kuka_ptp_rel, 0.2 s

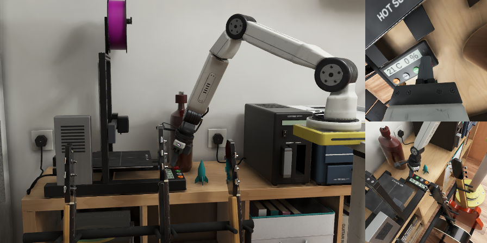R joints 47 59 93 47 11 113, 497 -375 68, 34 -15 -93, -42 -91 -1, 0. Camera 647 877 406, -14 -98 -15, -99 14 0

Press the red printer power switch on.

PTP_REL {A1 0.47, A2 -3.75, A3 4.50, A4 7.66, A5 -1.13, A6 -7.24}
